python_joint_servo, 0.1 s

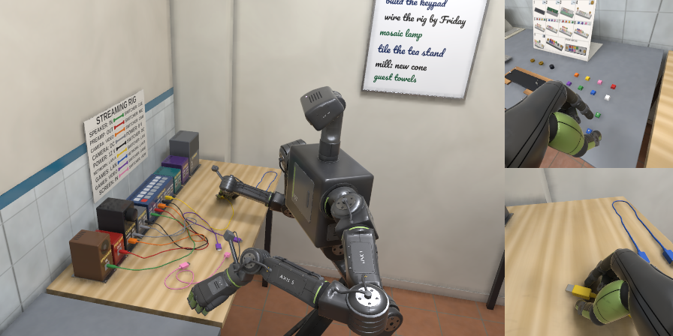R joints -15 20 40 103 -22 -87 123, 210 -663 814, 35 -50 -80, -82 -57 0, 13, tips 16 27 124, 16 67 126, 6 44 74, -10 40 66, -21 39 60. L joints 59 70 -67 126 45 -57 92, 473 216 981, 16 -46 -87, -95 -31 -1, 10, tips 15 -29 124, 15 -65 126, 6 -43 74, -10 -40 66, -21 -39 59. Torso joints 443. Base. Camera 630 1159 1826, -27 -87 -42, -96 28 4
right.servo_j([-0.270, 0.354, 0.691, 1.802, -0.390, -1.516, 2.145])
right.gripper.move(0.013)
right.move_thumb(0.016, 0.027, 0.124)
right.move_index(0.016, 0.067, 0.126)
right.move_middle(0.006, 0.044, 0.074)
right.move_ring(-0.010, 0.040, 0.066)
right.move_little(-0.021, 0.039, 0.060)
left.servo_j([1.034, 1.225, -1.175, 2.205, 0.782, -0.989, 1.604])
left.gripper.move(0.010)
left.move_thumb(0.015, -0.029, 0.124)
left.move_index(0.015, -0.065, 0.126)
left.move_middle(0.006, -0.043, 0.074)
left.move_ring(-0.010, -0.040, 0.066)
left.move_little(-0.021, -0.039, 0.059)
torso.move(0.443)
base.move(0.000, 0.000, 0.000)

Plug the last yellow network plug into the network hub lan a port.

right.servo_j([-0.270, 0.350, 0.686, 1.797, -0.395, -1.509, 2.151])
right.gripper.move(0.014)
right.move_thumb(0.016, 0.026, 0.125)
right.move_index(0.015, 0.067, 0.126)
left.servo_j([1.034, 1.223, -1.175, 2.205, 0.782, -0.991, 1.604])
left.move_thumb(0.014, -0.029, 0.124)
left.move_middle(0.006, -0.043, 0.073)
left.move_ring(-0.010, -0.040, 0.065)
